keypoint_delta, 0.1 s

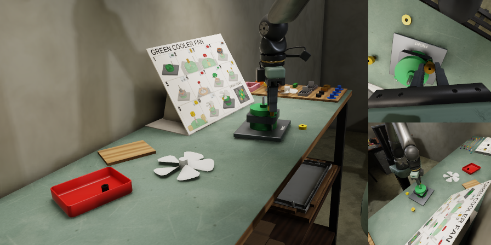R 235 310 998, 0 100 0, -5 0 -100, 22. Base. Camera 404, -2 33 95, 100 7 0

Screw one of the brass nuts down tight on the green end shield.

R500500500502500511499500489 B500500500
